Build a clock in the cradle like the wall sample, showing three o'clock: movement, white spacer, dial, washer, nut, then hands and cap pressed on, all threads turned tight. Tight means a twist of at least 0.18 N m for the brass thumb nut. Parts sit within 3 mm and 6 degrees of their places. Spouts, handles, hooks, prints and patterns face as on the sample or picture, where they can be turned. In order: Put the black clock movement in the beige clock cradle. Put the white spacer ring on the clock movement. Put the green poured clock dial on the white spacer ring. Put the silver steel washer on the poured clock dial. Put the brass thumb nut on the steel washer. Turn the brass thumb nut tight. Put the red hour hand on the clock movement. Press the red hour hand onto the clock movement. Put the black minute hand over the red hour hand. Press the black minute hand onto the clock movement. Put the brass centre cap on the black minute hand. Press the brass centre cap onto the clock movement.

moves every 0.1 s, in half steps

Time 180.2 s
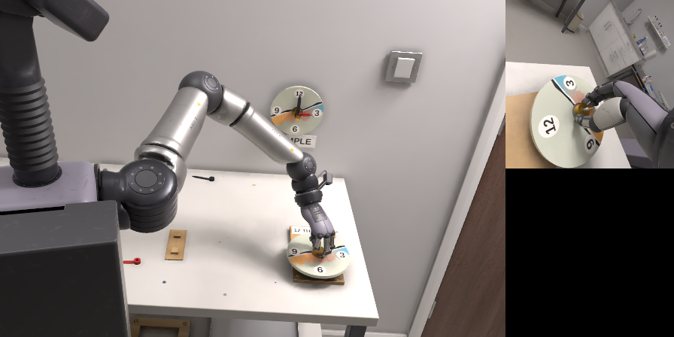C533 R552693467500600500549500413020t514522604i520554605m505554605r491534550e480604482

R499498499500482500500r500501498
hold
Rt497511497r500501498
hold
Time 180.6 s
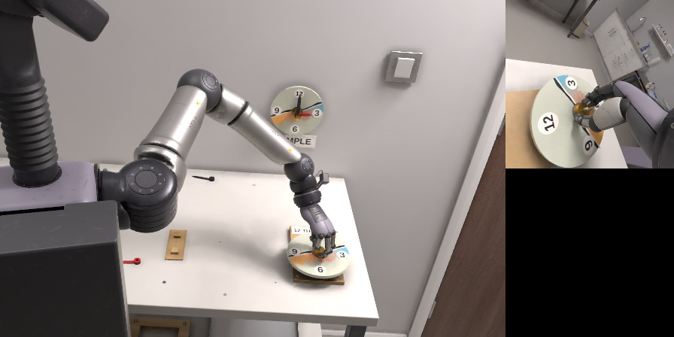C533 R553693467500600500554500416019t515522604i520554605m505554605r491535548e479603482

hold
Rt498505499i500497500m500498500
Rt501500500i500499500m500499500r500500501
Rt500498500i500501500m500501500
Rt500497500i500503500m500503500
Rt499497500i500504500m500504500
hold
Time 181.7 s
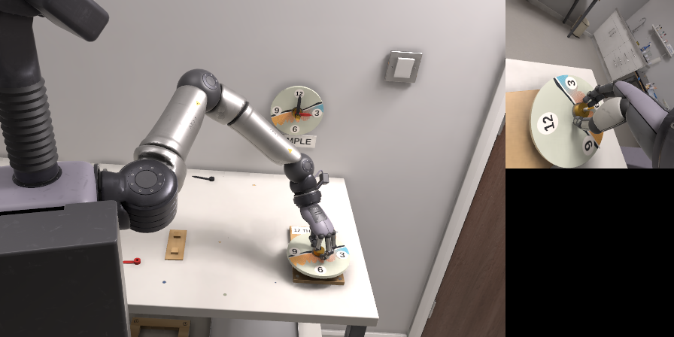C533 R553693467500600500554500416030t513518604i520560605m505560605r491534553e479603482

Rr500500503
hold
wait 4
R499486499
R499470499
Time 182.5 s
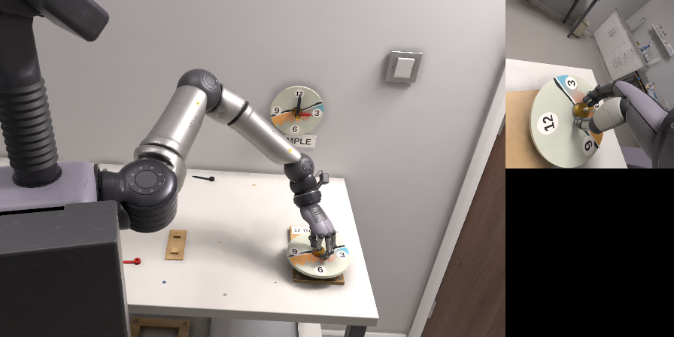C533 R553692467500600500554500416030t513518605i520560605m505560605r491534555e479603482

R499444499
R497426497
R499426496
R499440496e492460486
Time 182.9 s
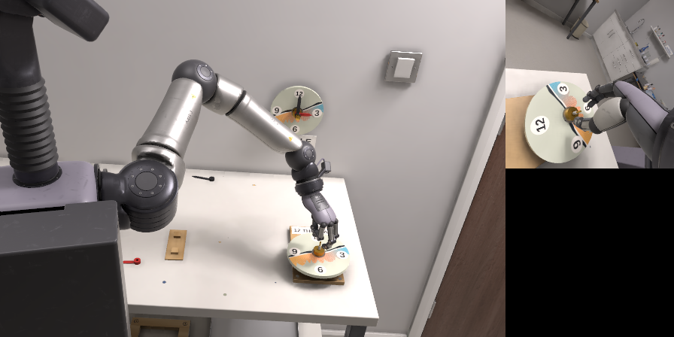C533 R553683467500600500554500416030t513518605i520560605m505560605r491534555e476597480

R500462497
hold
hold
hold
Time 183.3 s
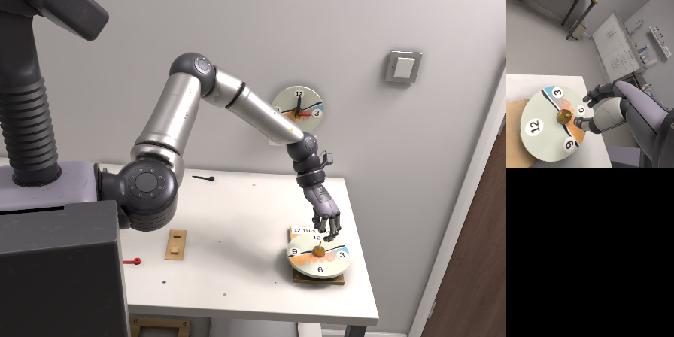C533 R553678467500600500554500416030t513518605i520560605m505560605r491534555e476593479

R497498500
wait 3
B500503500
B501510500
B502521500
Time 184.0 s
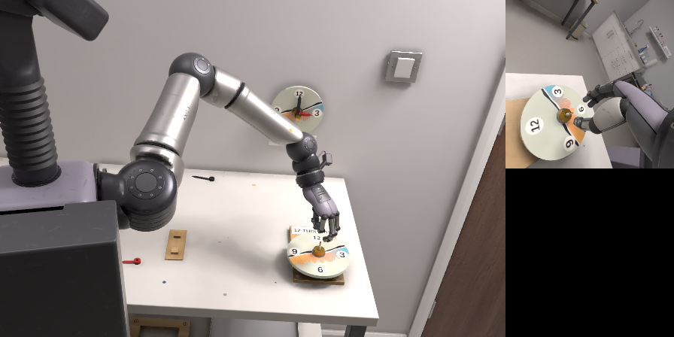C533 R552679467500600500554500416030t513518605i520560605m505560605r491534555e474593478

B503532500
B503542500
B504551500
B505558500
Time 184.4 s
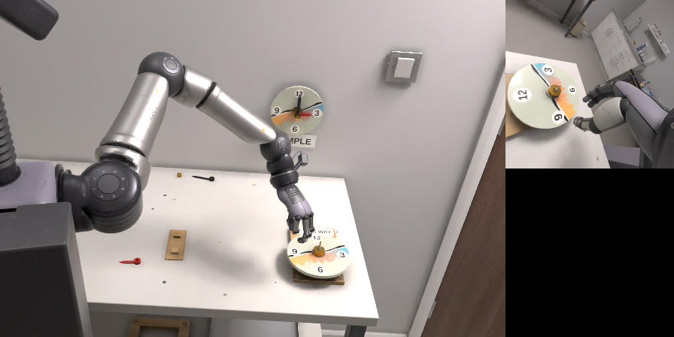C533 R535678464500600500554500416030t513518605i520560605m505560605r491534555e458593476

B506564499
B506567499
B506569500
B505569500
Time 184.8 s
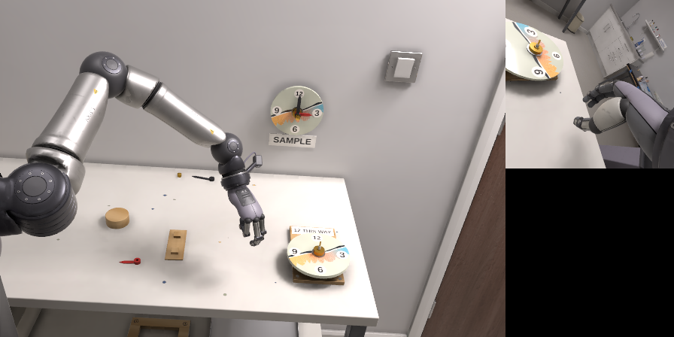C533 R507678459500600500554500416030t513518605i520560605m505560605r491534555e430593471

B505567500
B505563500
B505557500
B504550500
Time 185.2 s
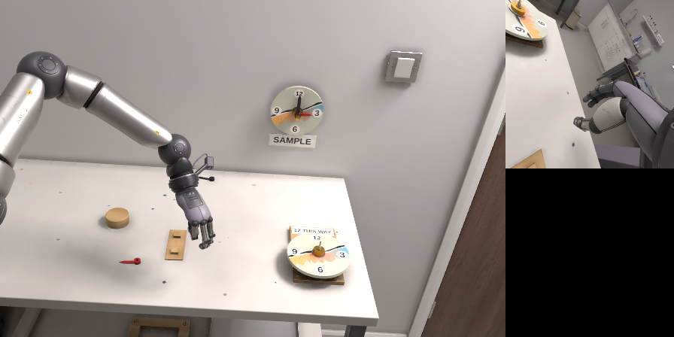C533 R480678455500600500554500416030t513518605i520560605m505560605r491534555e404594467

B504541500
B503531500
B502521500
hold
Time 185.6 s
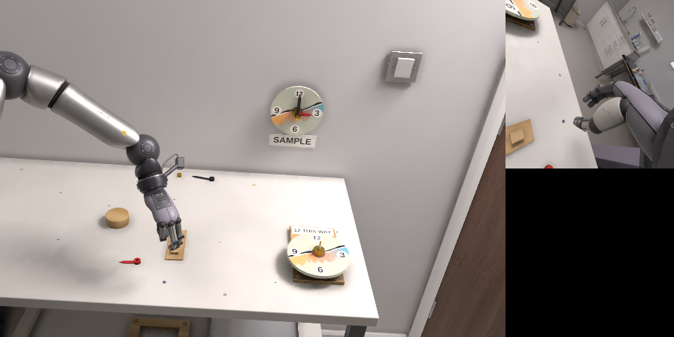C533 R466678452500600500554500416030t513518605i520560605m505560605r491534555e390594464

hold
hold
hold
hold
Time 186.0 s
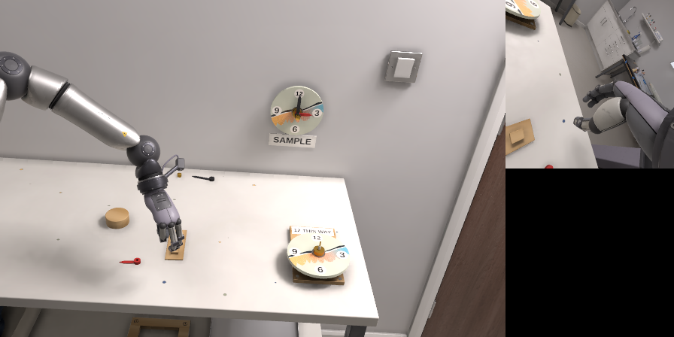C533 R467679452500600500554500416030t513518605i520560605m505560605r491534555e390594464

hold
hold
hold
R487506504500504500500
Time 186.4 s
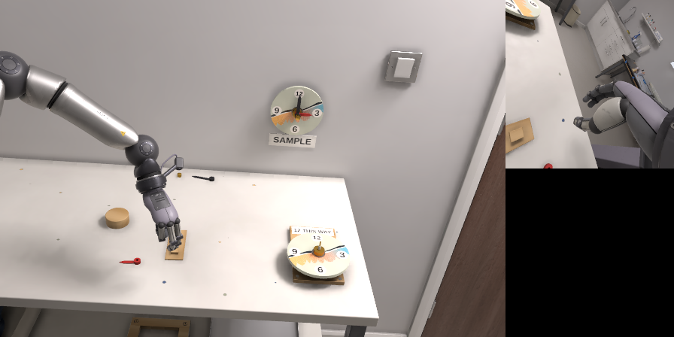C533 R466678452500600500554500416030t513518605i520560605m505560605r491534555e390593464

R472512511500508500500
R443526525500516500500
R423538536500524500500
R406548544500530500500
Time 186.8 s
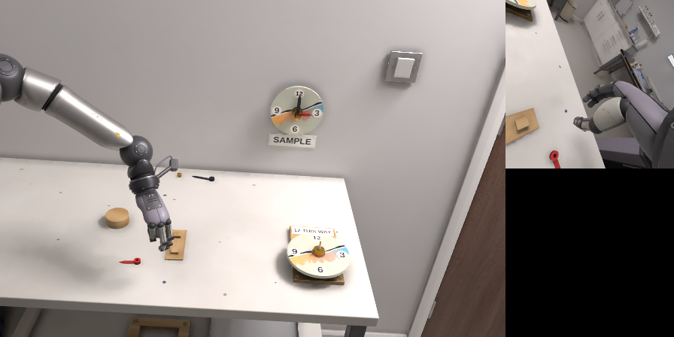C533 R460682455500600500548500412030t513518605i520560605m505560605r491534555e385596466

R405554545500530500500
R420556536500524500500
R445556523500516500500
R469550511
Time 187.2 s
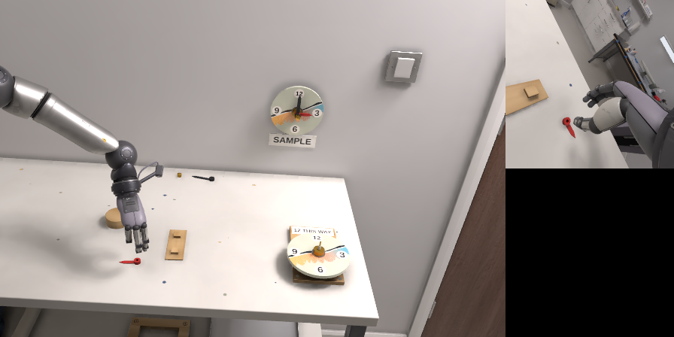C533 R447691462501600500535499406030t513518605i520560605m505560605r491534555e379602469

R487544504
R496528501
hold
R499504499
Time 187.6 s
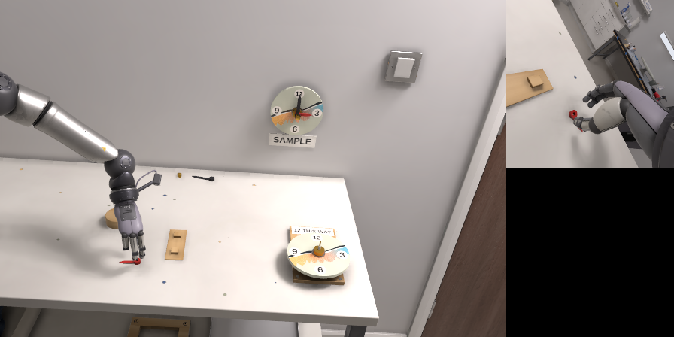C533 R445697463500600500534500406030t513518605i520560605m505560605r491534555e379606470

hold
hold
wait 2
R496506499500502500500t500503500i500498500m500499500
R494516500500504500500t500507499i500496499m500497499r500500499
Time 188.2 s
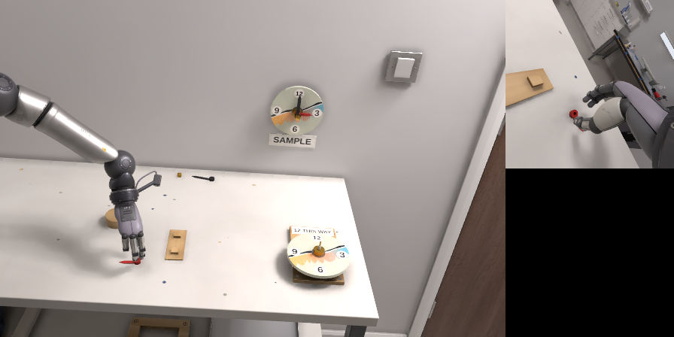C533 R445697463500600500533500406028t513519604i520559605m505560605r491534555e379606470

R494528500t500502500i500499500m500499500r500499500
R497534500t500505499i500497500m500497500r500500499
R497532500t500501500i499500500m501500500r500500501
R499526499t500505499i499497499m500498499r500500499
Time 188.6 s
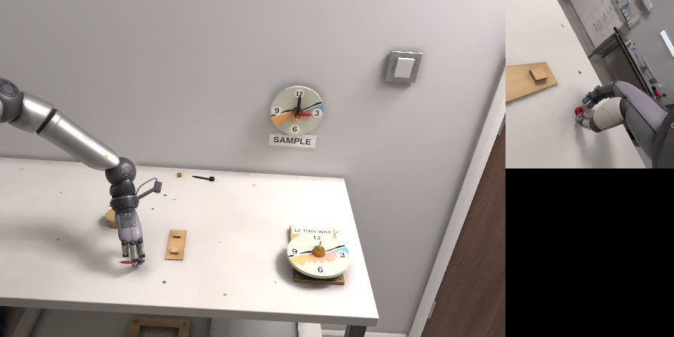C533 R445702463500600500532500405021t513524604i520557605m505558605r491534555e380610471

R499516499t500497500i500501500m500500501r500500501
Rt500497501m500500501
hold
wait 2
Rt500505500i500496500m500495500
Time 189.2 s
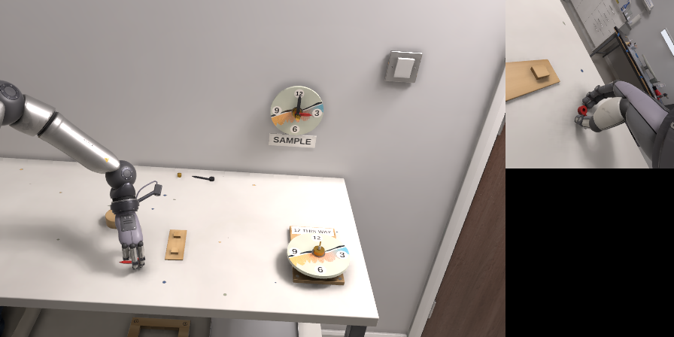C533 R445704463500600500532500405024t513522605i520558605m505558605r491534556e381611471

Rt500506500
Ri500495500m500494500
Rt500506500i500495500m500494500
Rt500505500i500495500m500494500
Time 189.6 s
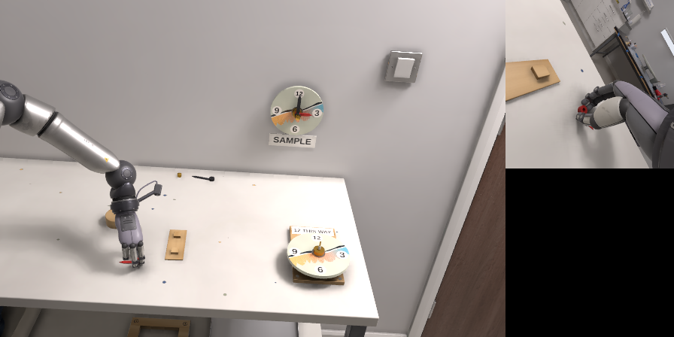C533 R445704463500600500532500405012t513527605i520552605m505551606r491534556e381611471

Rt500506500i500495500m500494500
Rt500504499i500499500m500498499
Rt500508497i499498499m500497498r500500498
Rm500498498
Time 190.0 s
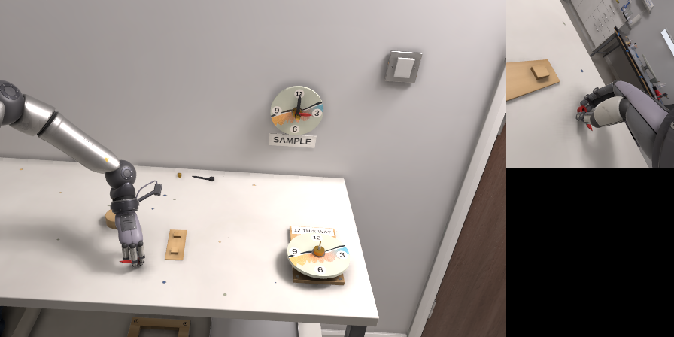C533 R445704463500600500532500405010t513528605i520551606m505549606r491534555e381611471

Rt500510497i499495498m500495498r500500497
Rt500509498i500495499
hold
Rr500500498
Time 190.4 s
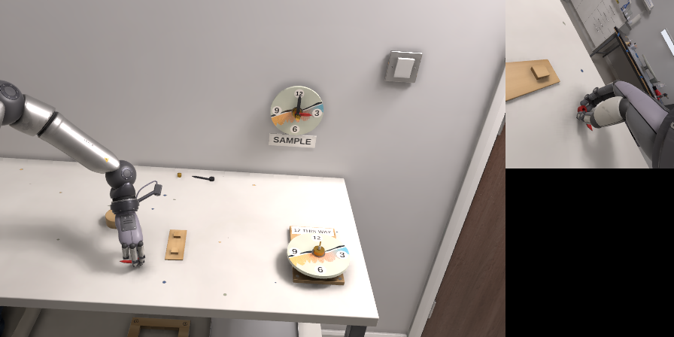C533 R445704463500600500532500405008t513528605i520550606m506549606r491534552e381611471

hold
hold
R499488499r500501499
R499472499
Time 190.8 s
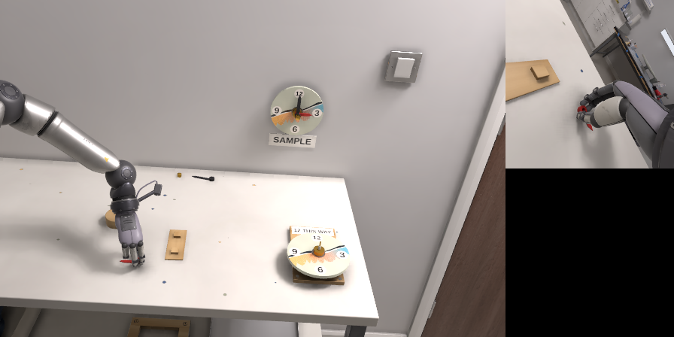C533 R445703463500600500532500405008t513528605i521550606m506549606r491534550e381611471

R499444499
R499416499
R499394499
R497386497
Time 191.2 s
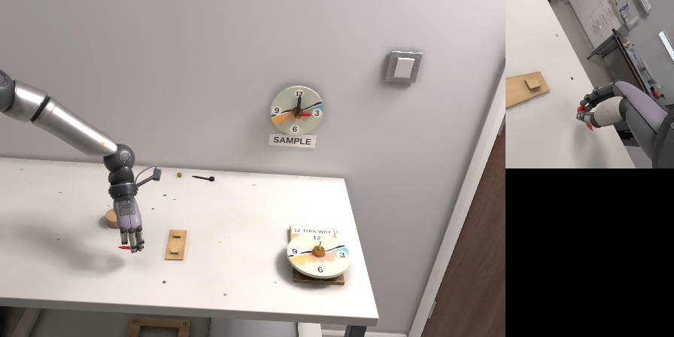C533 R445691463500600500532500405008t513528605i521550606m506549606r491535550e378604469

R497400497
R499422499
R499452499
hold
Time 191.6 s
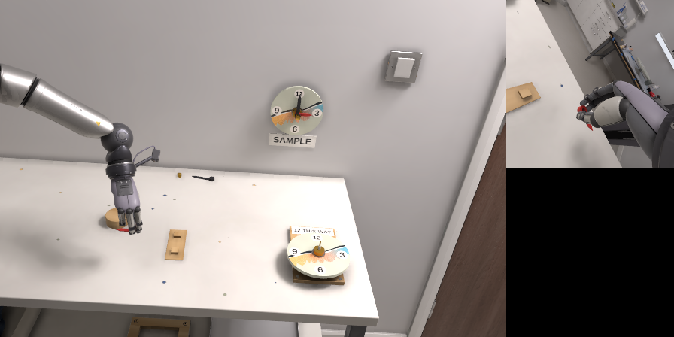C533 R445679463500600500532500405008t513528605i521550606m506549606r491535550e375595466

hold
hold
hold
Rt501509497r500500499 B500499500
B500494500
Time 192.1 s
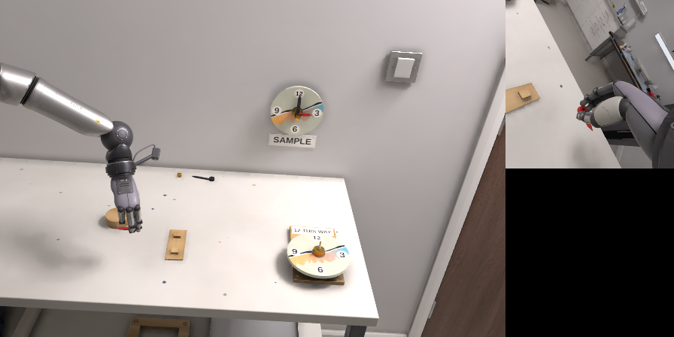C533 R445678463500600500532500405008t513528605i521550606m506549606r491535550e375595466

B499484500
B498471500
B498460500
B498450501
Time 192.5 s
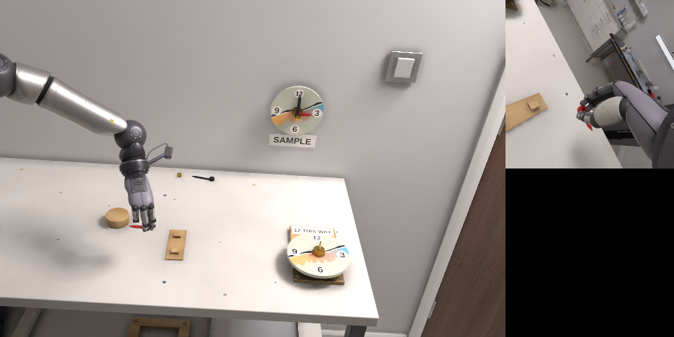C533 R455678465500600500532500405008t513529605i521550606m506549606r491535549e385595468

B497443501
B496437501
B496434500
B497433500
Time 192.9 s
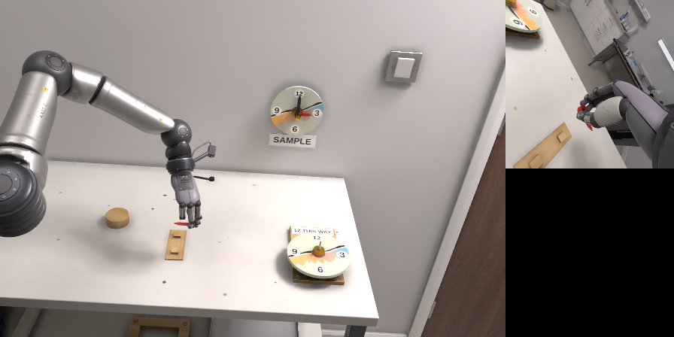C533 R480678470500600500532500405008t513529605i521550606m506549606r491535549e410595473

B497434500
B497437501
B497442501
B497449500
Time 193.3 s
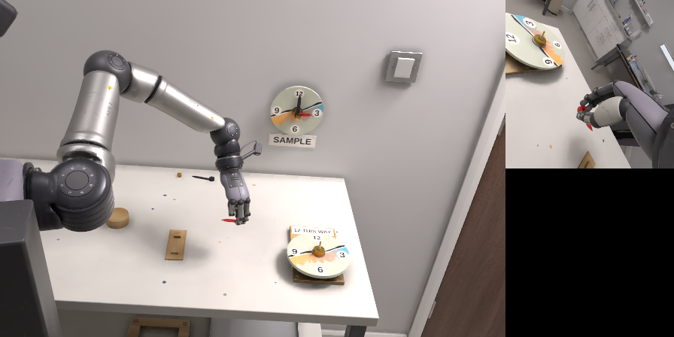C533 R507679476500600500533500405008t513529605i521550606m506549606r491535549e436595479

B497459500
Rt501508498i498495498 B498470500
B499481500
hold
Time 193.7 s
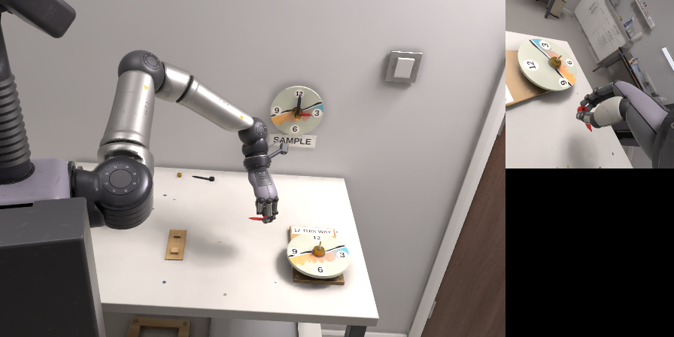C533 R521679478500600500532500405008t514528605i520550605m506548606r491535549e450595481

hold
hold
hold
hold
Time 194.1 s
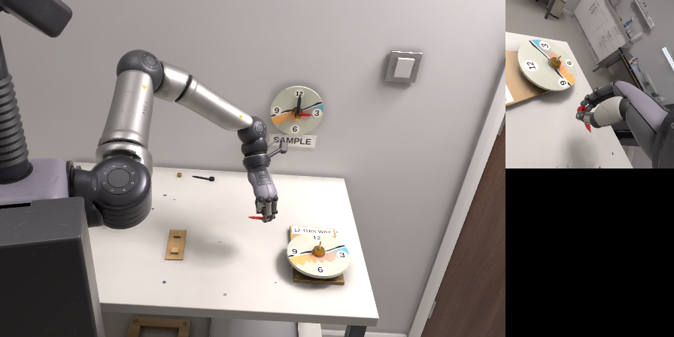C533 R520678478500600500533500405008t514528605i520550605m506548606r491535549e450595481

hold
hold
hold
R499498499500476500500
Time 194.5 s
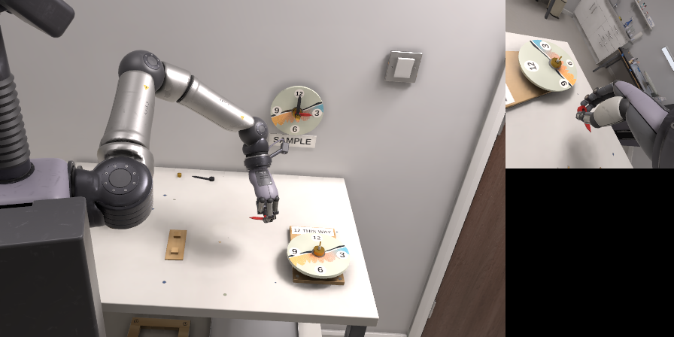C533 R520678478500600500532500405008t514528605i520550605m506548606r491535549e450595481

R499498499500450500500
R499498499500414500500
R497498497500390500500
R497498497500372500500
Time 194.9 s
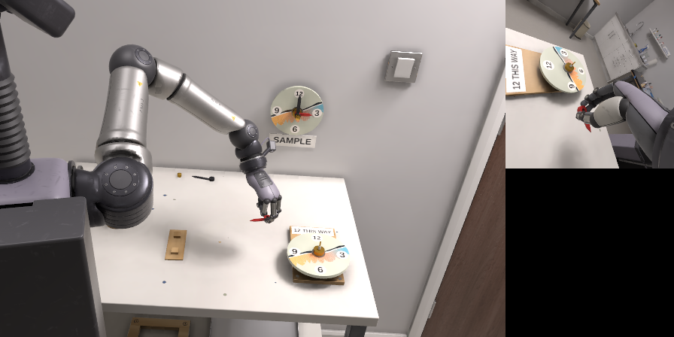C533 R521679478500600500564500424008t514528605i520550605m506548606r491535549e445591479

R499498499500364500500t499509498i500496499
R499498499500360500500
R497498500500360500500
R496498501500360500500
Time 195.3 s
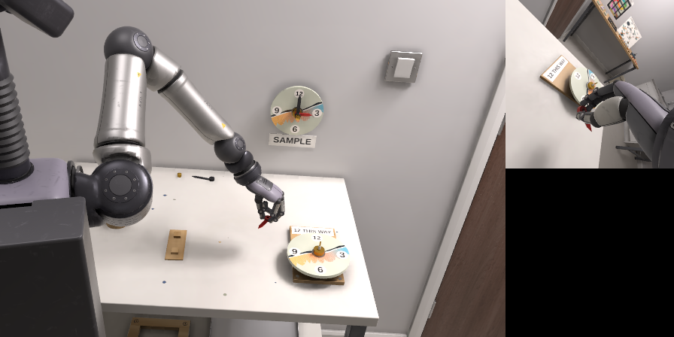C533 R521679478500600499599500488008t513528605i520550606m506548606r491535549e448579472

R494498503501360499500e611440440
R494498503503360500500e628450431
R494498503501360501500
R496500501501360501500e627480427
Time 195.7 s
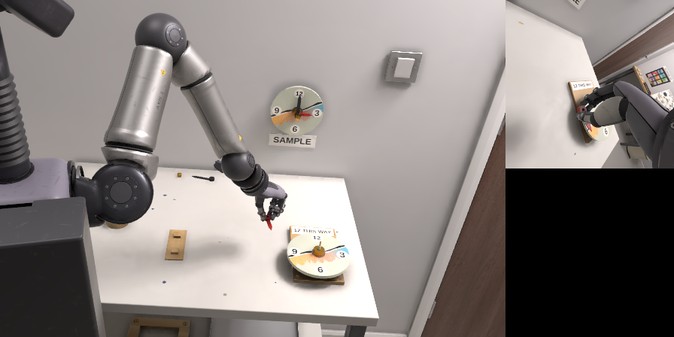C533 R521678478500600499580500560008t513528605i520550606m506548606r491535549e467570461

R496500501501362501500e594506465
R494500497501378501500e564522491
R496500496499400501500
R509500492499430501500
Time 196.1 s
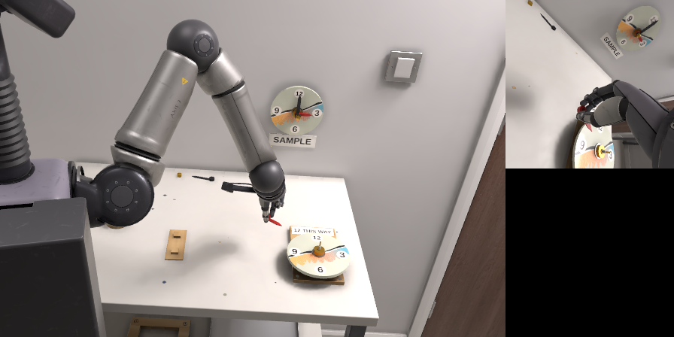C533 R521678479501600500524500597008t513528605i520550606m506548606r491535549e479571457

R530498485499452501500
R565494476500460500500
R597492468500460500500
R618494461500454500500
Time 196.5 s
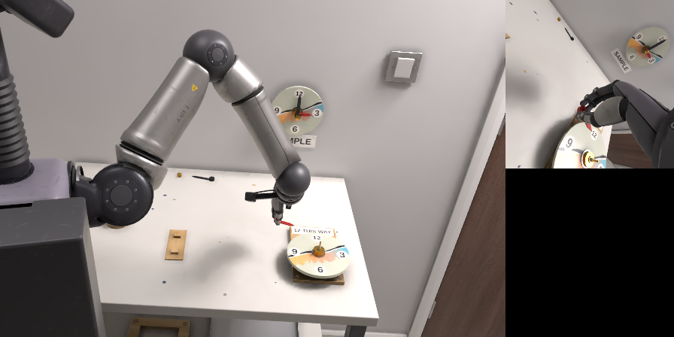C533 R529678476501600500498500600008t513528605i520550606m506548606r491535549e487576456

R625496457499454501500
R615502458499456501500
R595510463499462499500
R564522474499474499500
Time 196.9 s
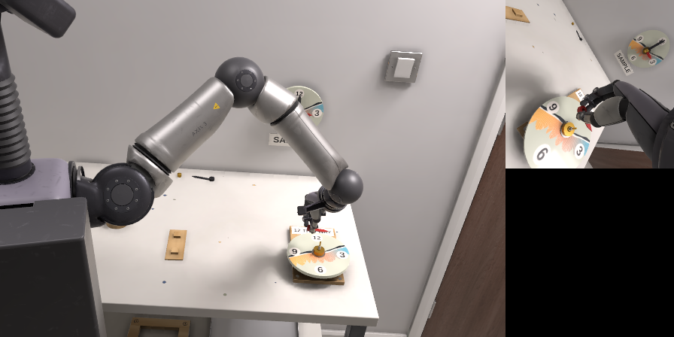C533 R548678470499600500474500596008t513528605i520550606m506548606r491535549e501587454

R534528486
R513524496
hold
hold
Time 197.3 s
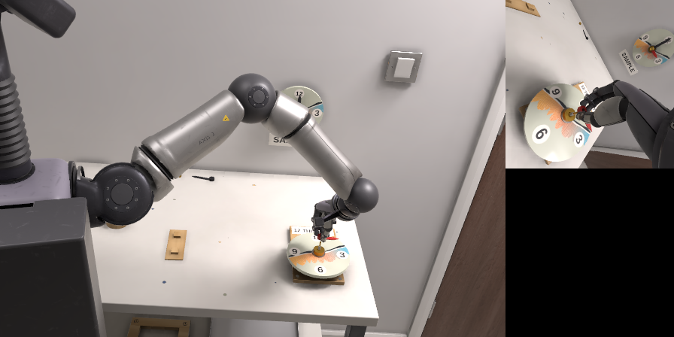C533 R552682468500600499468500595008t513528605i520550606m506548606r491535549e506592452

hold
hold
Rm500497499
hold
hold
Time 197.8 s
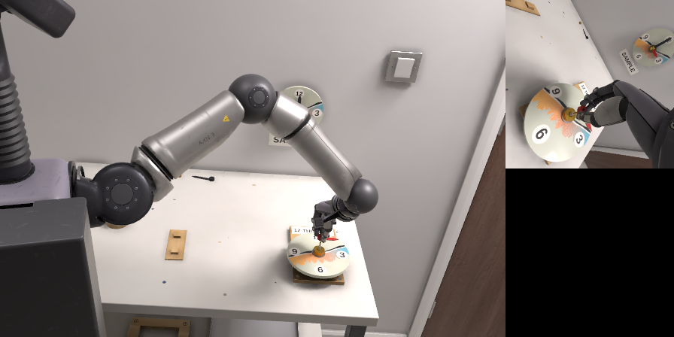C533 R553682468500600499468500595008t513528605i520550606m506549606r491535549e506592452

hold
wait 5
R499506499503500497500
R497514497503502494500e509502489
R497524497t501509497m499496498
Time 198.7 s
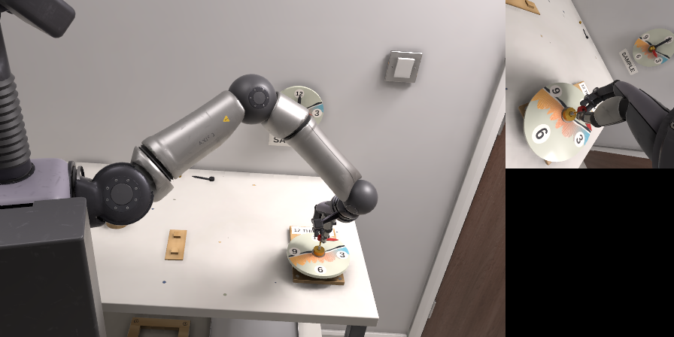C533 R553683468501600500468500595008t513528605i520550606m506549606r491535549e506592452

R497528497
R497524500501500499500
R499516501
R497508500
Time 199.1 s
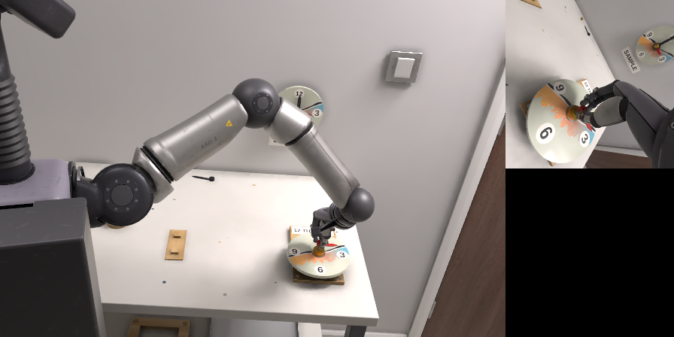C533 R553687468502600501469500595008t513529605i521550606m505548606r491535549e507594451

R496504499
R497502497
R500502497
R501502499
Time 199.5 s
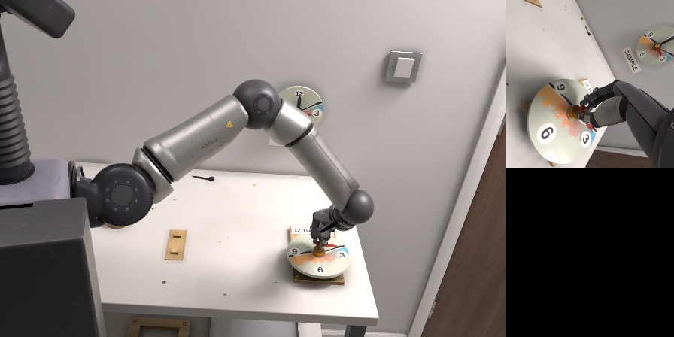C533 R553688467502600501468499595008t513529605i521550606m505548606r491535549e508594451

R501502501
R499506501
R496508501
R496508501
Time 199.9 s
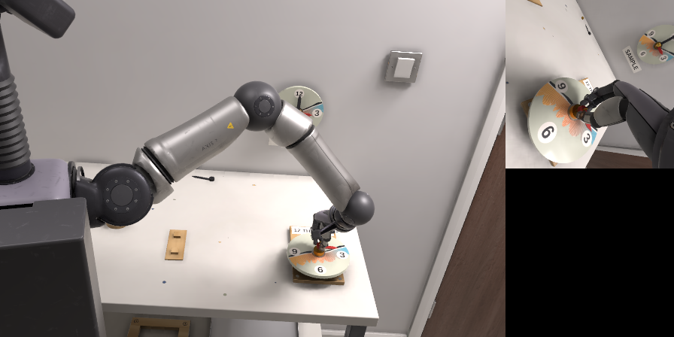C533 R553689467502600501468499595008t514529605i521550606m505548606r491535549e508595451

hold
hold
hold
R497500500500494500500
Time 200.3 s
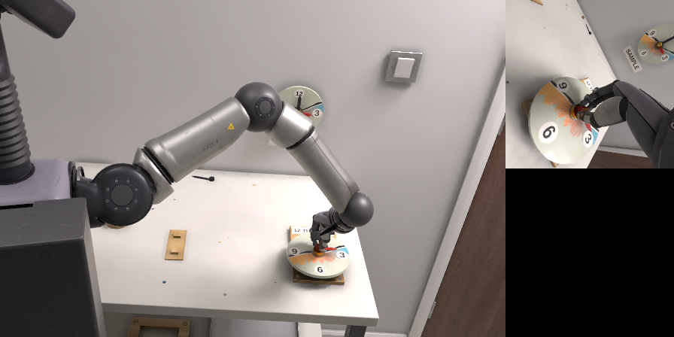C533 R553690468502600501468499595008t514529605i521550606m505548606r491535549e508595451

R497500500500490500500
R499500499500490500500
hold
hold
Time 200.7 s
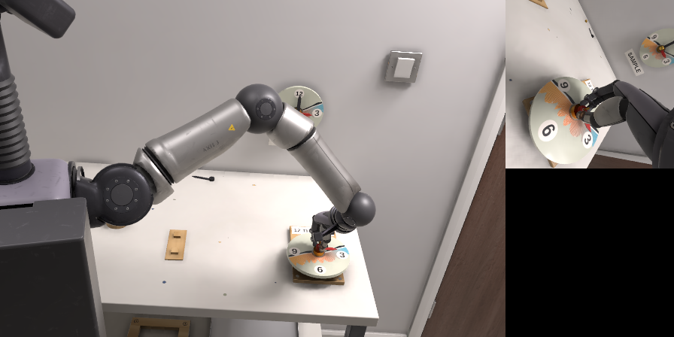C533 R553690467502600502464499593008t514529605i521550606m505548606r491535549e509596450

R497498500
hold
hold
Rt499506498m500497499
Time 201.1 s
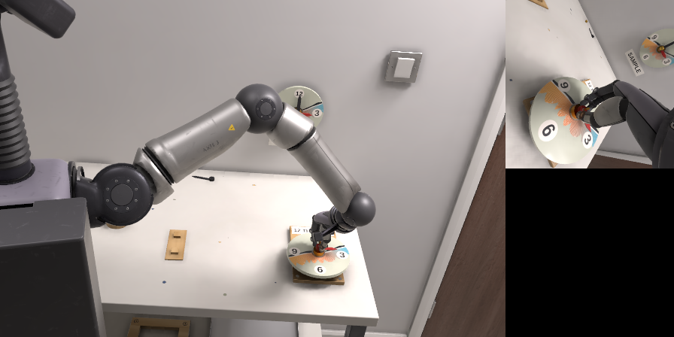C533 R553690467502600501464499593008t514529605i521550606m505548606r491535549e509596450

Rt500502500i500499500m500499500
Rt500499500i500501500m500501500
Rt500498500i500502500m500502500
Rt500497500i500504500m500504500
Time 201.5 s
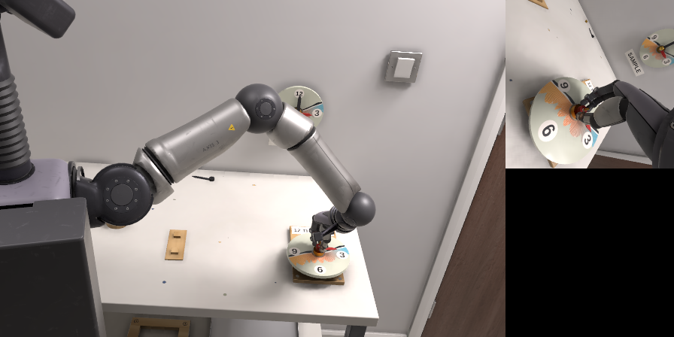C533 R553690467502600501464499593012t514526605i521551606m505550606r491535549e509596450

Rt500496500i500505500m500505500
Rt500492500i500509500m500510500r500499503
Rm500508499r500499504
Rt499496499r500499505
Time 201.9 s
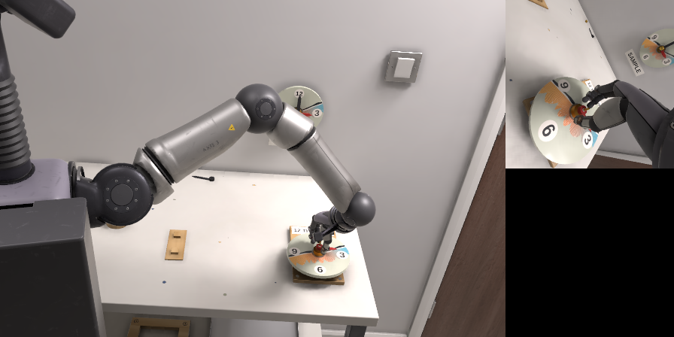C533 R553690467502600501464499593028t513519605i521560606m505559605r491534552e509596450

Ri499501499
Ri499500500r500500502
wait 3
R497488500499500501500
R497478500496500504500
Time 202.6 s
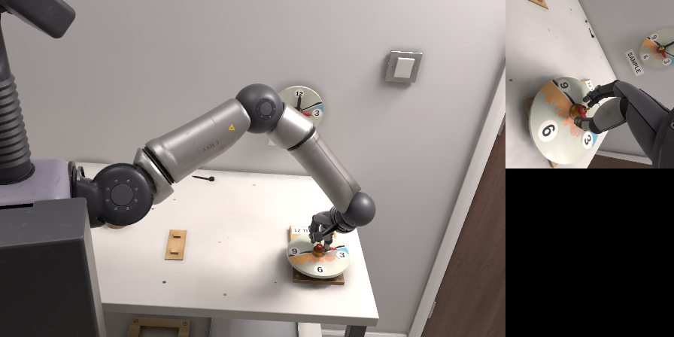C533 R553689467502600501464499593029t513519604i520561606m505560605r491534555e509596451

R496478499
hold
R497494500
hold
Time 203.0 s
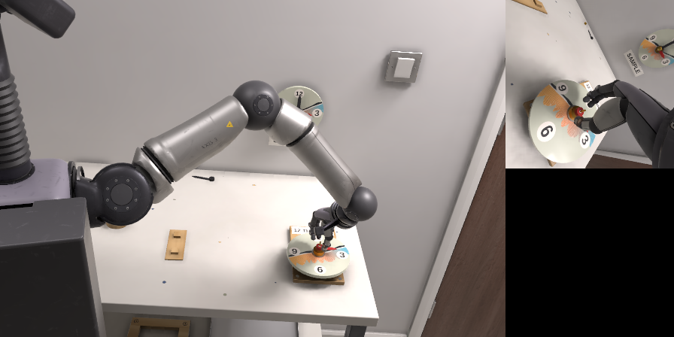C533 R552687467500600500464501593029t513519604i520561606m505560605r491534555e508595451

hold
hold
Rt501505500i498494499m498494500
Rt501513500i498489500m498486500
Ri499489500m499486500
